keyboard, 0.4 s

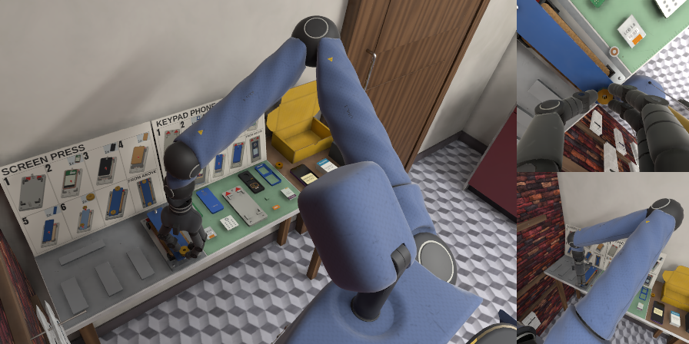R -128 994 710, 0 100 0, 98 0 -19, 17, tips 0 -20 176, 15 18 177, -15 20 178. Base. Camera 1057, 6 69 73, 100 -9 0

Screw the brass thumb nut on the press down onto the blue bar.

> d1 w1 e41 x15
